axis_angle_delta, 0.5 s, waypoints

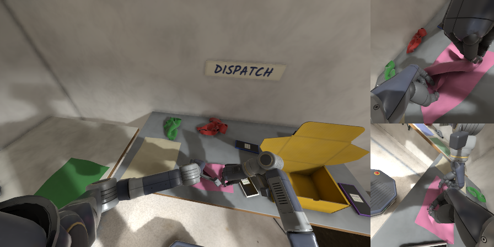R 425 -137 38, 0 0 -100, 0 100 0, 0, tips 14 48 122, 17 58 124, 7 45 63, -10 43 56, -22 42 51. L 457 4 18, 0 0 -100, -98 20 0, 9, tips 15 -29 124, 15 -64 126, 6 -43 74, -10 -40 66, -22 -39 60. Base. Head 10 42. Camera 116 14 684, 73 13 -67, 17 -98 0

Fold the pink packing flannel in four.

right position: 0.0 0.0 0.0; rotation: -0.08 -0.34 -0.94 0.3; thumb: 0.8 3.7 -2.5; index: 0.7 -3.7 -2.3; ring: 0.0 -0.1 0.0; little: 0.0 0.0 0.0
left position: 0.6 -0.4 0.0; gripper: 0.0; thumb: -0.1 -0.8 0.0; index: 0.1 1.1 0.0; middle: 0.0 0.0 0.0; ring: 0.0 0.0 0.0; little: 0.0 0.1 -0.1
base: 0.0 0.0 0.0
